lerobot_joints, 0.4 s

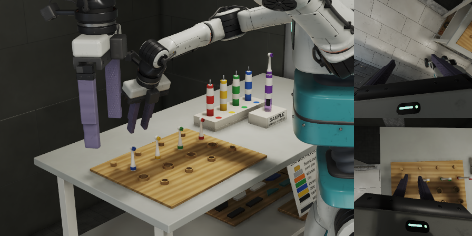R joints 71 28 -84 85 -129 91 -78, 569 -202 137, 28 -29 -92, -71 -71 1, 35. L joints -33 129 32 83 123 -87 14, 471 422 392, 0 0 -100, 0 -100 0, 128. Torso joints 389. Base. Camera 178 1340 769, 16 -92 -36, -99 -17 -2
{"right_j1.pos": 71.1, "right_j2.pos": 27.9, "right_j3.pos": -84.0, "right_j4.pos": 85.1, "right_j5.pos": -129.3, "right_j6.pos": 91.0, "right_j7.pos": -77.5, "right_grip.pos": 27, "left_j1.pos": -32.8, "left_j2.pos": 129.1, "left_j3.pos": 31.8, "left_j4.pos": 82.8, "left_j5.pos": 122.7, "left_j6.pos": -87.2, "left_j7.pos": 13.5, "left_grip.pos": 100, "t1.pos": 388.9, "forward.pos": 0.0, "left.pos": 0.0, "turn_left.pos": 0.0}

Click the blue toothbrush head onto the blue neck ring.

{"right_j1.pos": 69.5, "right_j2.pos": 22.0, "right_j3.pos": -85.9, "right_j4.pos": 78.4, "right_j5.pos": -132.0, "right_j6.pos": 87.8, "right_j7.pos": -76.9, "right_grip.pos": 27, "left_j1.pos": -32.8, "left_j2.pos": 129.1, "left_j3.pos": 31.8, "left_j4.pos": 82.8, "left_j5.pos": 122.8, "left_j6.pos": -87.2, "left_j7.pos": 13.5, "left_grip.pos": 100, "t1.pos": 388.9, "forward.pos": -0.1, "left.pos": 0.0, "turn_left.pos": 0.0}
